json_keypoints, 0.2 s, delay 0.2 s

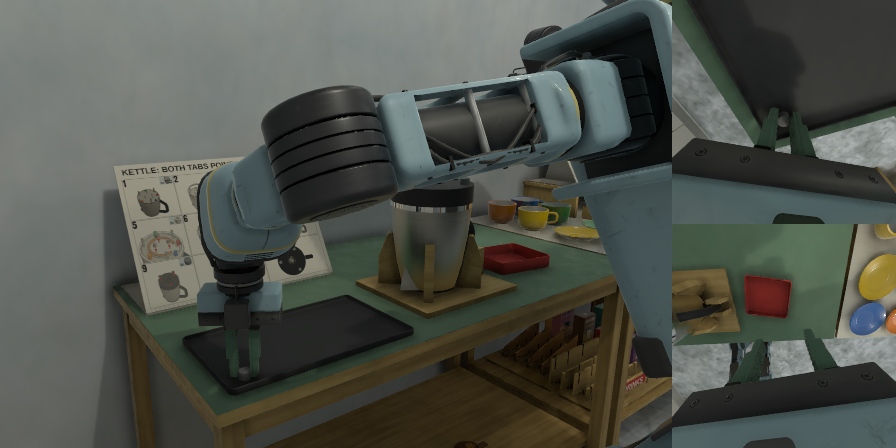R 394 -328 302, -1 0 -100, 1 -100 0, 54. L 425 484 20, -1 0 -100, -69 -73 0, 17. Base. Camera -159 874 395, 69 -68 -23, -70 -71 0
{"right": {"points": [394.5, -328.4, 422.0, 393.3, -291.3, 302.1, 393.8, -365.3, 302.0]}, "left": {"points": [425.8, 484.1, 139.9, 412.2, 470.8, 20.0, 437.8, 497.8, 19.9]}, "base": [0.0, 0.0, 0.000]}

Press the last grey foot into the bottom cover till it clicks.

{"right": {"points": [394.5, -328.4, 422.1, 393.4, -291.3, 302.1, 393.8, -365.3, 302.0]}, "left": {"points": [427.8, 476.4, 168.8, 416.7, 465.5, 48.9, 437.3, 487.8, 48.8]}}
